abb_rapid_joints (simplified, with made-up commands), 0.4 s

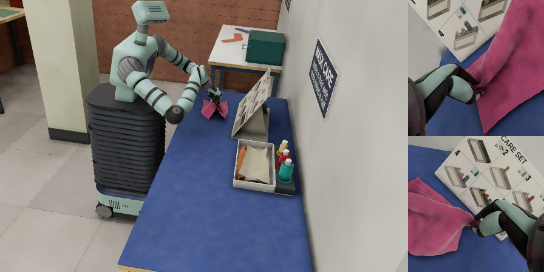R joints 63 35 -44 119 75 -123 113, 502 -52 95, 2 10 -99, 100 4 2, 0, tips 16 39 101, 14 51 105, 5 38 53. L joints 44 45 -42 126 61 -112 108, 475 136 12, 0 -10 -99, -100 -9 1, 0, tips 14 -32 102, 15 -44 102, 6 -37 54. Torso joints 182. Base. Camera 620 -1687 911, -8 84 -53, 99 14 7
T_ROB_R: MoveAbsJ [62.5,35.2,-43.6,119.5,74.8,-123.3,112.7], v10, fine, tool0;
T_ROB_R: g_MoveTo 0.0;
T_ROB_R: Set_thumb [15.7,39.3,100.8];
T_ROB_R: Set_index [14.4,50.6,105.0];
T_ROB_R: Set_middle [5.4,37.8,53.0];
T_ROB_L: MoveAbsJ [44.0,44.9,-41.8,125.8,60.7,-111.7,107.8], v10, fine, tool0;
T_ROB_L: g_MoveTo 0.0;
T_ROB_L: Set_thumb [13.9,-32.5,102.1];
T_ROB_L: Set_index [14.8,-44.0,102.3];
T_ROB_L: Set_middle [5.5,-36.9,53.7];
Set_torso [182.4];
Set_base [0.0,0.0,0.0];

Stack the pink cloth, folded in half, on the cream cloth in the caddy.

T_ROB_R: MoveAbsJ [62.1,36.2,-42.6,119.5,75.3,-120.7,108.0], v10, fine, tool0;
T_ROB_R: Set_thumb [14.0,45.7,98.2];
T_ROB_R: Set_index [16.0,36.1,99.0];
T_ROB_R: Set_middle [5.4,37.9,53.1];
T_ROB_L: MoveAbsJ [47.4,45.9,-39.0,128.8,69.2,-120.0,113.8], v100, fine, tool0;
T_ROB_L: Set_thumb [15.0,-47.3,97.4];
T_ROB_L: Set_index [16.9,-32.0,98.0];
T_ROB_L: Set_middle [5.5,-37.9,52.1];
